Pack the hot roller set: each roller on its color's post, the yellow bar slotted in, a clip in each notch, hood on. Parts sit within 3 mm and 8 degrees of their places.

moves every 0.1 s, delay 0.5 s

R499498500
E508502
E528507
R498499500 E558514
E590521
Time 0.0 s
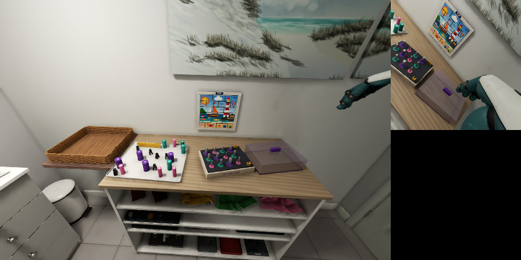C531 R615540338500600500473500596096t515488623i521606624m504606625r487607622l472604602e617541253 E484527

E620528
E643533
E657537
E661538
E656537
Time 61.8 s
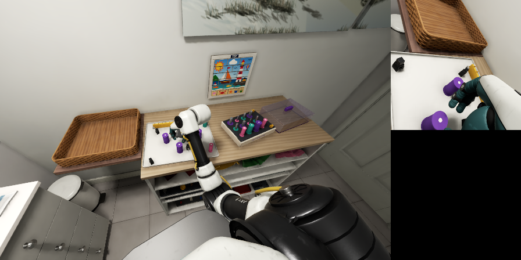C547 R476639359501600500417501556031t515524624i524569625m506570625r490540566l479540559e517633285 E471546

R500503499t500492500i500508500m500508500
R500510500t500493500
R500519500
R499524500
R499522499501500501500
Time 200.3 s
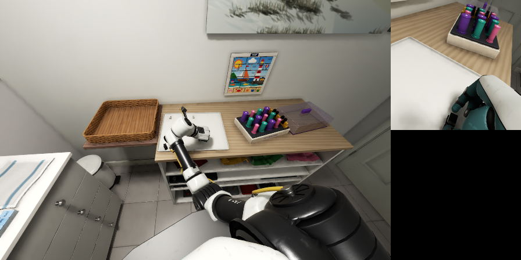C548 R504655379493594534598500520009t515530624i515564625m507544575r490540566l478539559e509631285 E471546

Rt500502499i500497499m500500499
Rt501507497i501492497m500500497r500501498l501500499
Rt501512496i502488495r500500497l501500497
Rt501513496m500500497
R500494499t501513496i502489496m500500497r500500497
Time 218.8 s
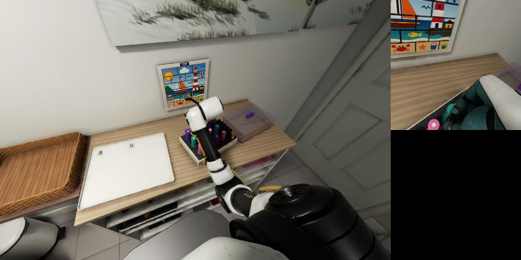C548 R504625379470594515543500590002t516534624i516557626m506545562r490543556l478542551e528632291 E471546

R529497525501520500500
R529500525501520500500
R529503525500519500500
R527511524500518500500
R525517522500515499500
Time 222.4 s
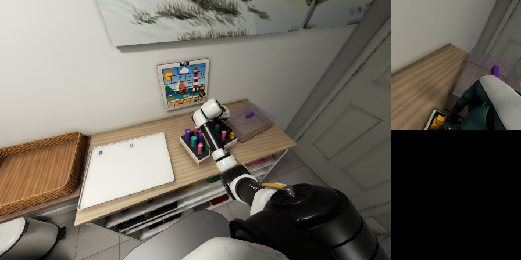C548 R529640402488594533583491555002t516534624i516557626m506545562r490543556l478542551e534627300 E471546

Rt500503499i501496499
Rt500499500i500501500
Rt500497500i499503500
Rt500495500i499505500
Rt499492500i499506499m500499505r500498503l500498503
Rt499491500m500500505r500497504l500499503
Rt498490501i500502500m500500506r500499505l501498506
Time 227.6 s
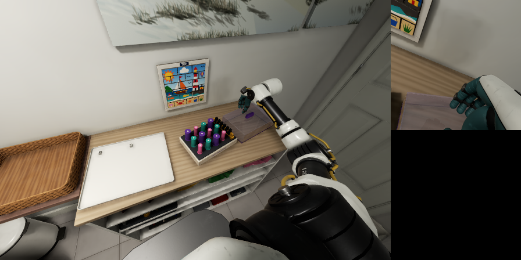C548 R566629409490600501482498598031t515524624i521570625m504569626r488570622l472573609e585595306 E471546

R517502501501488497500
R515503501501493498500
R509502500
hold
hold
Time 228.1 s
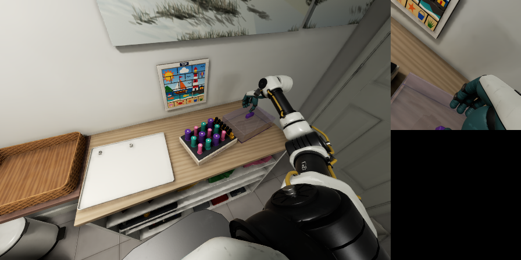C548 R575629411498600499451500587031t515524624i521570625m504569626r488570622l472573609e581592313 E471546

hold
hold
R498503497
R497510497
R496519496
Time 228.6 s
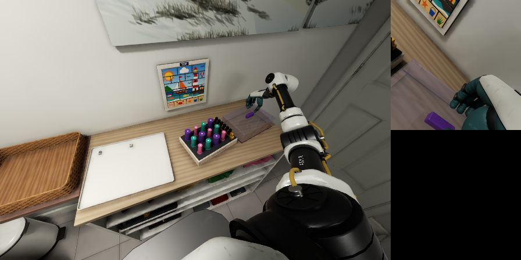C548 R580630412500600500443500582031t515524624i521570625m504569626r488570622l472573609e579590315 E471546

R497524497
R498522497
R499514498
R499506498
hold
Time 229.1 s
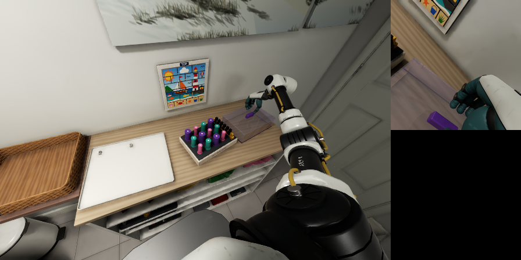C548 R579636411500600500443500582031t515524624i521570625m504569626r488570622l472573609e578592314 E471546

hold
hold
hold
hold
R499497497
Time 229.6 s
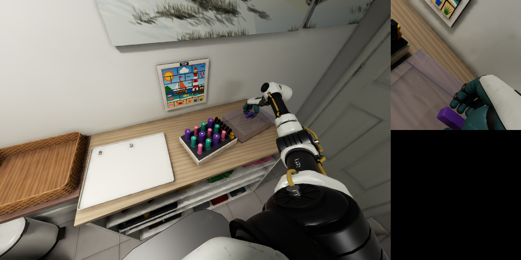C548 R579642411500600500443500582031t515524624i521570625m504569626r488570622l472573609e577594314 E471546

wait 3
Rt500505500i500495500m500495500r500495500l500495500
hold
Rt500505500i500495500m500494500r500495500l500495500
Rt500505500i500495500m500494500r500495500l500494500
Rt500504500i500495500m500494500r500495500l500494500
Rt500504500i500495500m500494500r500495500l500494500
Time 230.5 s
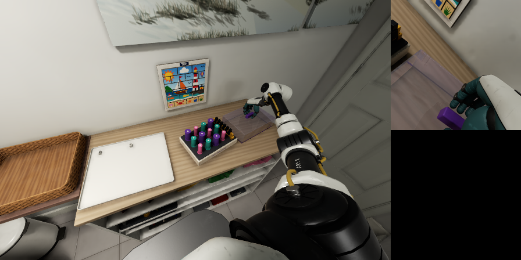C548 R579641411500600500443500582027t515526625i521568625m504567626r488568622l472570610e577594314 E471546

Rt500500499i500495500m500497500r500495500l500494500
Rt500503499i500498499m500498499r500494500l500494500
Rt501509497i500497498m500498498r500495500
Rt501515496i499496498m500497498r500498499
R500495498i499495499r500498499
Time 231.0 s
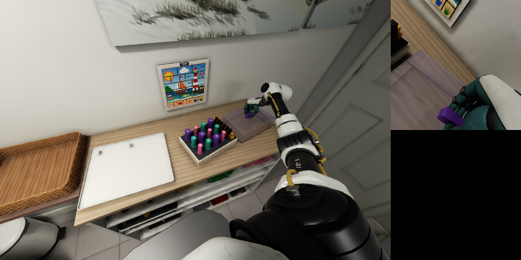C548 R579641411500600500443500582015t515531625i521561626m504560626r488561622l472562610e577594314 E471546

R499491498r500497499
R499483498i500494498r500497499
R499473498
R498462497500499500500i500492497
R495454496
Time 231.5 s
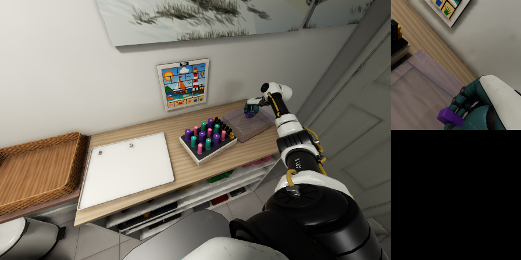C548 R579641411500600500443500582013t515532624i521561625m504560625r487558622l472556610e577594314 E471546

R491452493500499500500
R485454489500499500500
R478459485500498500500
R472464482
R466472480t499512497i500493498
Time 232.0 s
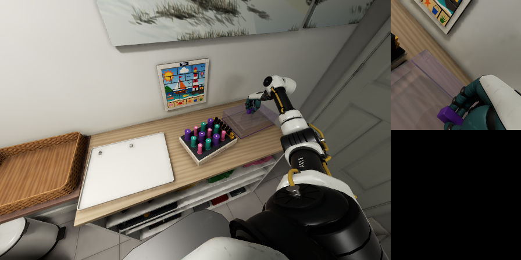C548 R578629411500600500443500582013t516532624i521561625m504559625r487557622l472556610e580590314 E471546

R462479478500498501500
R459485477
R459488476500498500500
R459490476500498500500
R459490476
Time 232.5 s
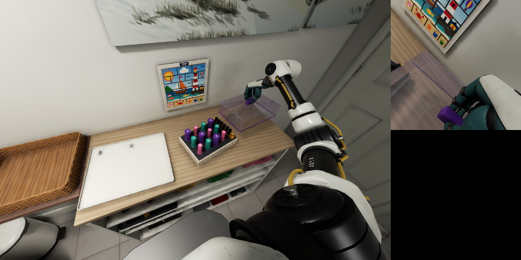C548 R567611404501600500441500581013t516532624i521561625m504559625r487557622l472556610e588585309 E471546

R458490477
R457490477500498500500t498512496r501497499
R458491477
R458493477
R459499477
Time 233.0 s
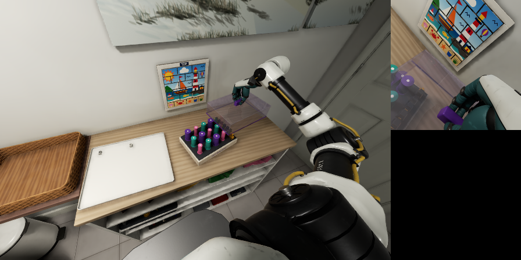C548 R547606393501600500438500579013t516532625i521561625m504559625r487557622l472556610e593583305 E471546

R460507478
R465519480
R472529485
R481535489
R489534493500499500500
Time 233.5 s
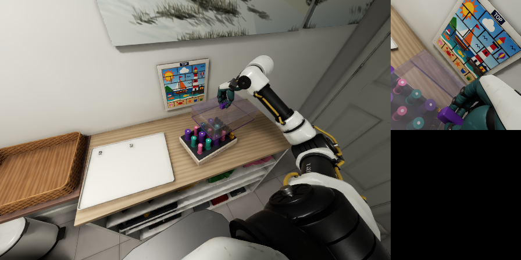C548 R527603382501600501437500578013t515532624i521561625m504559625r488557622l472556610e583596308 E471546

R495527496
R498517498
R499508499
R499502499
hold
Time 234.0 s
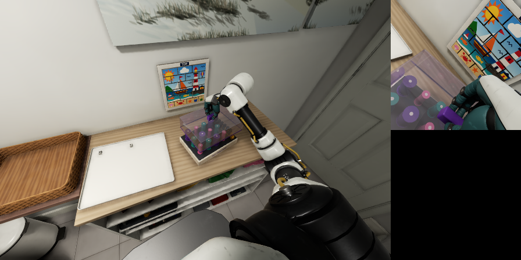C548 R515618376500600500437500578013t515532624i521561625m504559625r488557622l472556610e570613304 E471546

hold
hold
hold
hold
R499498500
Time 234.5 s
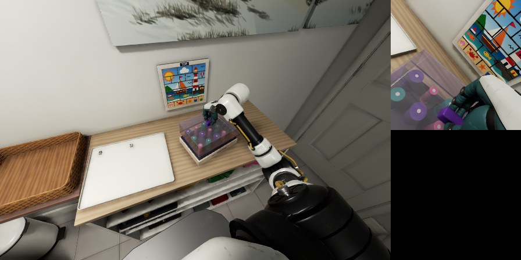C548 R515623376500600500437500577013t515532624i521561625m504559625r488557622l472556610e569616301 E471546

hold
hold
hold
R497498497500499500500
R496499496499499499500
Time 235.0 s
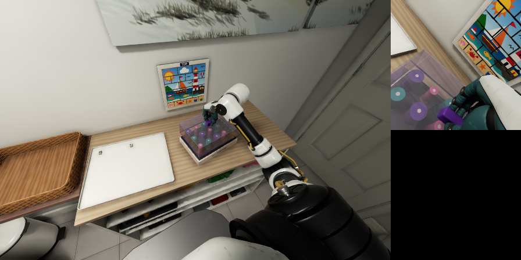C548 R515623376500600500436500577013t515532624i521561625m504559625r488557622l472556610e569616301 E471546

R496502496499499499500
R497504498
R499506499
R499507499
R500507499
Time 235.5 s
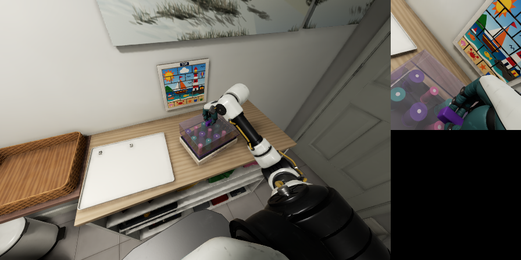C548 R514624375501600500436501577013t515532624i521561625m504559625r488557622l472556610e568617301 E471546

R499506498
R499504499
R499504499
R499504499
R499505498
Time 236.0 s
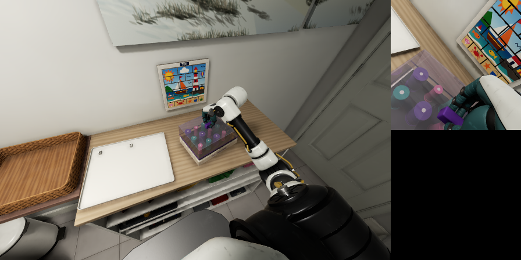C548 R514628375501600499436501576013t515532624i521561625m504559625r488557622l472556610e567619299 E471546

hold
hold
hold
hold
hold
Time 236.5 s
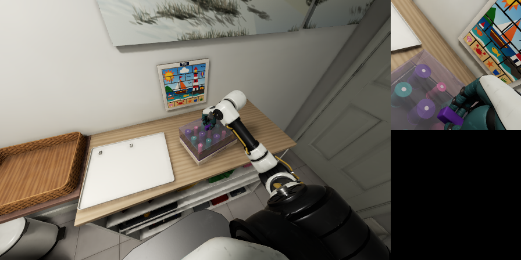C548 R514631375501600499436501576013t515532624i521561625m504559625r488557622l472556610e567620298 E471546

Rt498509497i500495498m500498499
Rt499503499i500498500m500499500r500499500
Rt500499500i500501500m500501500r500501500l500501500
R499496499t500497500i500503500m500503500r500504500l500504500
R499490499t500495500i500505500m500506500r500505500l500506500
R499481499t500484500i500517500m500516500r500519500l500522500
R499466497t500481500i500520500m500517500r500518500l499521501
R498452493m500517500l499518500
R497445484r500510499l501510499
R495449472501500501500t500498500l502506499
R494463459
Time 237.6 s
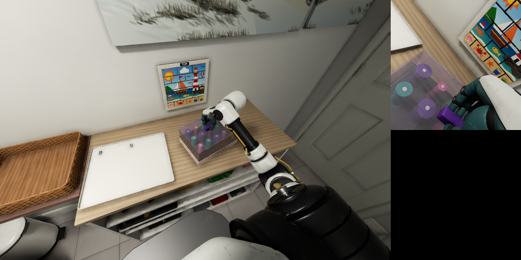C548 R514628375501600499436501576026t515525625i521567626m504566626r488565622l472564610e567619299 E471546

R493476452
R493488458
R494493471
R495497485
hold
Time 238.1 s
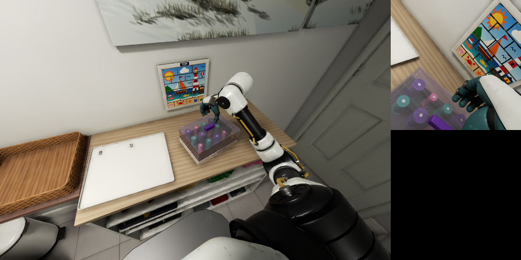C548 R513607367500600501436500577058t515510625i521583625m504583626r488583621l472585609e575608305 E471546

hold
hold
hold
hold
hold
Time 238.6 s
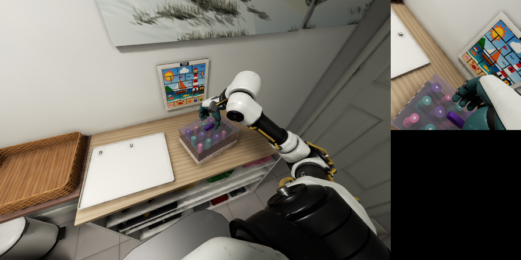C548 R511603353500600501436500577058t515511625i521583625m504583626r488583621l473586609e585600303 E471546

R496499501
hold
hold
R498498500
hold
hold
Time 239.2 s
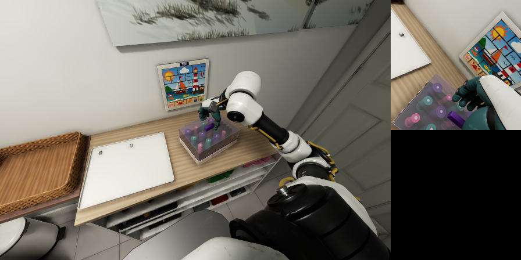C548 R511603353500600500436500576058t515511625i521583625m504583626r488583621l473586609e584601303 E471546

hold
hold
hold
hold
hold
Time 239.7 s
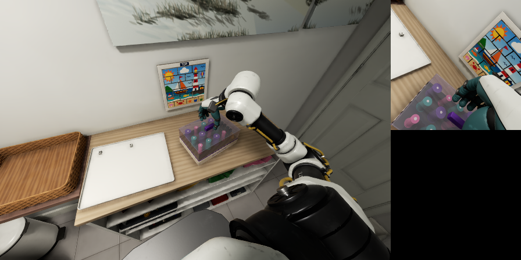C548 R511603353500600500436500576058t515511625i521583625m504583626r488583621l473586609e583603303 E471546

hold
hold
hold
hold
hold
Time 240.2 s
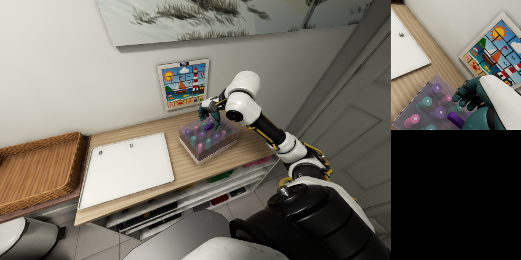C548 R511603353500600500436500576058t515511625i521583625m504583626r488583621l473586609e583603303 E471546

hold
hold
hold
hold
hold
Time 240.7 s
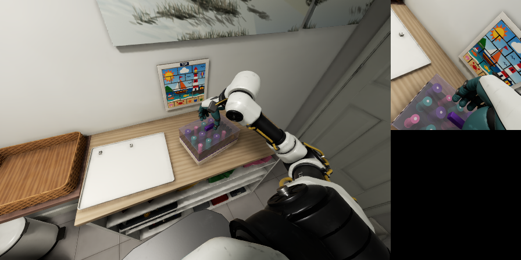C548 R511603353500600500436500576058t515511625i521583625m504583626r488583621l473586609e583603303 E471546

done
